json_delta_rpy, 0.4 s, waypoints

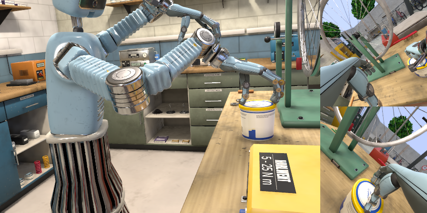R 628 -265 120, 3 0 -100, 99 -17 3, 75, tips 16 43 127, 25 134 127, 6 134 127, -11 135 122, -28 138 106. L 490 -47 301, 0 0 -100, -100 0 0, 108, tips 16 -23 126, 25 -155 127, 6 -155 127, -11 -156 122, -28 -156 103. Camera 321 -1152 331, 1 97 -23, 100 -3 -9

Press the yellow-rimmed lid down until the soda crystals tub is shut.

{"right": {"position": {"x": 2.6, "y": -0.7, "z": -1.7}, "rotation": {"roll": 0.0, "pitch": 0.1, "yaw": 0.0}, "grip": 0.68, "thumb": {"thumb_x": 0.3, "thumb_y": 0.5, "thumb_z": 0.4}, "index": {"index_x": 0.7, "index_y": 0.7, "index_z": 0.2}, "middle": {"middle_x": -0.2, "middle_y": 0.1, "middle_z": 0.9}, "ring": {"ring_x": 0.0, "ring_y": 0.0, "ring_z": 0.1}, "little": {"little_x": 0.0, "little_y": 0.2, "little_z": -0.4}}, "left": {"position": {"x": 3.1, "y": -1.0, "z": -1.0}, "rotation": {"roll": 0.1, "pitch": 0.1, "yaw": 0.0}}}
